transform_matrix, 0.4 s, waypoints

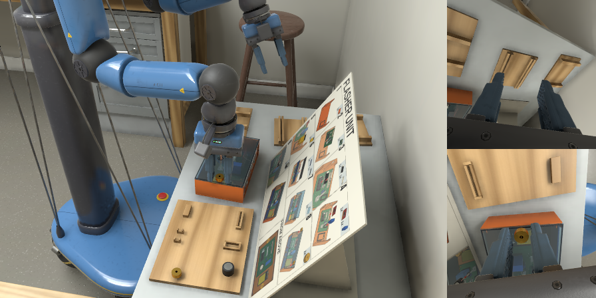R 409 -343 68, 0 0 -100, -100 -2 0, 27. L 489 18 154, 39 -19 -90, 89 32 32, 46. Base. Camera 542 -1037 695, -14 77 -62, 98 18 0
right matrix: 0.016 -1.000 -0.002 0.409 -1.000 -0.016 -0.001 -0.343 0.001 0.002 -1.000 0.068; gripper: 0.027
left matrix: -0.229 0.893 0.388 0.489 0.929 0.319 -0.187 0.018 -0.291 0.317 -0.903 0.154; gripper: 0.046
base: 0.000 0.000 0.000

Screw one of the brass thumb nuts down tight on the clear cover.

right matrix: 0.611 -0.792 -0.002 0.409 -0.792 -0.611 -0.002 -0.343 0.000 0.003 -1.000 0.068; gripper: 0.012
